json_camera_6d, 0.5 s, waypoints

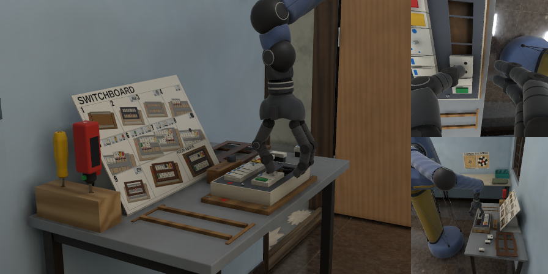R 191 70 1348, 8 98 19, 85 3 -53, 52, tips 0 -38 176, 15 37 178, -15 37 178. Camera 467, -2 -97 -23
{"arm": {"position": [0.191, 0.070, 1.348], "rotation": [0.528, -0.200, 0.825, 0.846, 0.034, -0.533], "gripper": 0.052, "thumb": [0.000, -0.038, 0.176], "index": [0.015, 0.037, 0.178], "middle": [-0.015, 0.037, 0.178]}}

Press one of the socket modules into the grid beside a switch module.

{"arm": {"position": [0.192, 0.070, 1.347], "rotation": [0.527, -0.205, 0.825, 0.845, 0.022, -0.535], "gripper": 0.053, "thumb": [0.000, -0.039, 0.178], "index": [0.015, 0.036, 0.178], "middle": [-0.015, 0.037, 0.178]}}
